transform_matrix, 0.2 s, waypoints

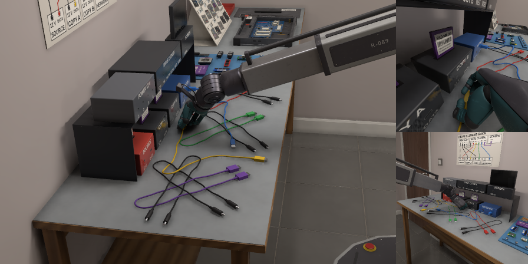R 812 125 2, 47 28 -84, 34 -93 -12, 0, tips 17 33 104, 19 59 104, 6 36 86, -9 32 78, -18 32 70. Base. Camera 117 1509 777, 37 -81 -46, -92 -39 -4
matrix: 0.816 0.340 0.467 0.812 0.230 -0.933 0.277 0.125 0.530 -0.119 -0.840 0.002; gripper: 0.000; thumb: 0.017 0.033 0.104; index: 0.019 0.059 0.104; middle: 0.006 0.036 0.086; ring: -0.009 0.032 0.078; little: -0.018 0.032 0.070
base: 0.000 0.000 0.000

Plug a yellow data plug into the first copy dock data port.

matrix: 0.826 0.313 0.468 0.788 0.207 -0.942 0.265 0.115 0.524 -0.122 -0.843 0.003; thumb: 0.017 0.035 0.103; index: 0.019 0.057 0.103; middle: 0.006 0.036 0.085; ring: -0.009 0.031 0.076; little: -0.018 0.032 0.069
base: 0.000 -0.001 0.000
